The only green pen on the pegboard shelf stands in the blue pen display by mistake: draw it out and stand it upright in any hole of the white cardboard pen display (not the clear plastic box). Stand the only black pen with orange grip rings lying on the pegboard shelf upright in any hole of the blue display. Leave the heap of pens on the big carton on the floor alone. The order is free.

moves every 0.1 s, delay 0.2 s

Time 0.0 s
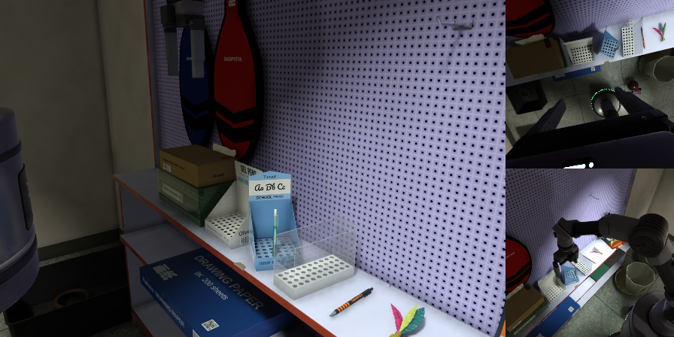C515 R462509484500600500559500420110e414410427

hold
R500501500
R500505500e500505500
R500510500e500510500
R500514500e500515500
R500518500e500518500
R500523500e500521501
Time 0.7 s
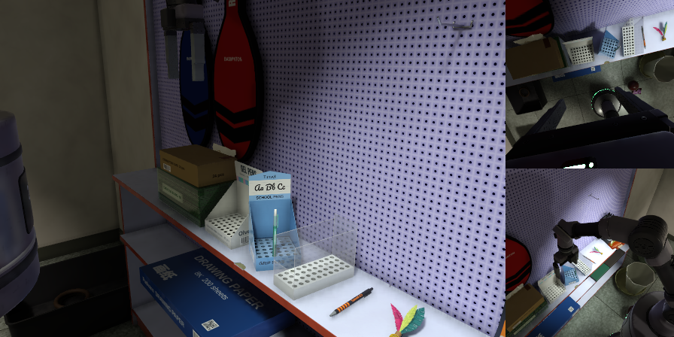C515 R462511484500600500559500419110e414412427

R500526500e501522501
R500523500e500521501
R500520500e500520500
R500519500e500520500
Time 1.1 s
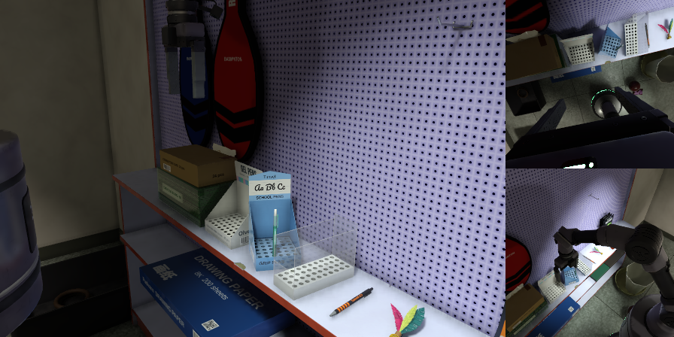C515 R462521484500600500559500419110e415421428

R500520500e500520500
R500521500e500520500
R500520500e500520500
R500520500e500520500
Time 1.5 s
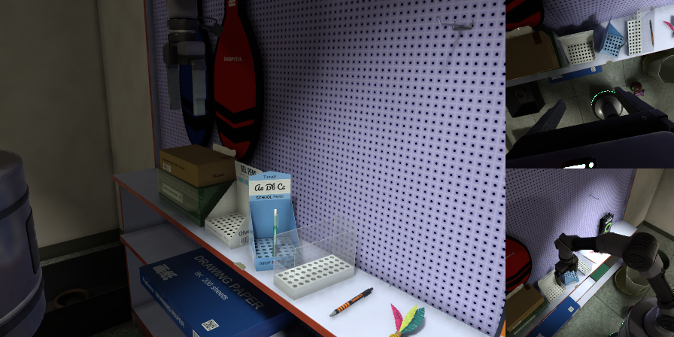C515 R462530484500600500559500419110e415430428

R500519500e500520500
R500520500e500520500
R500520500e500520500
R500520500e500520500
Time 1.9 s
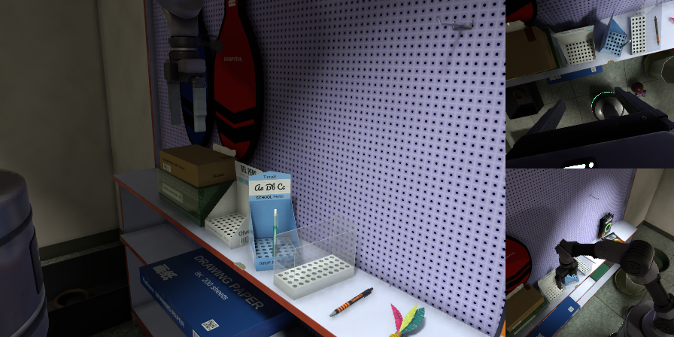C515 R462539484500600500559500419110e415439428

R500519500e500520500
R500519500e500520500
R500520500e500520500
R500520500e500520500
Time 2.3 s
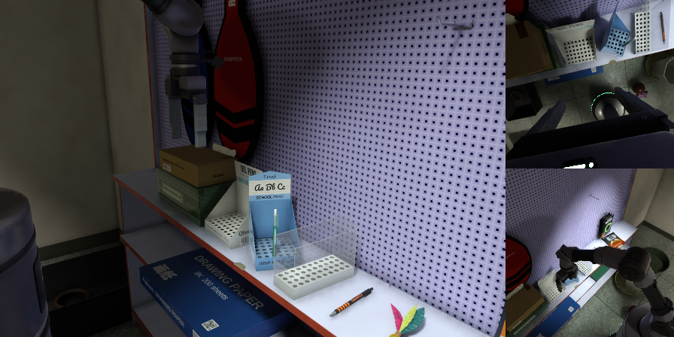C515 R462548484500600500559500419110e415448428

R500520500e500520500
R500519500e500520500
R500520500e500520500
R500520500e500520500
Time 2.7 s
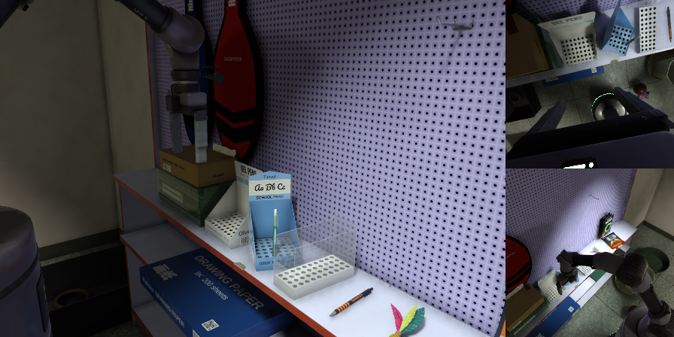C515 R462557484500600500559500419110e415457428

R500519500e500520500
R500516500e499519499
R500511500e499515498
R500506500e499509499
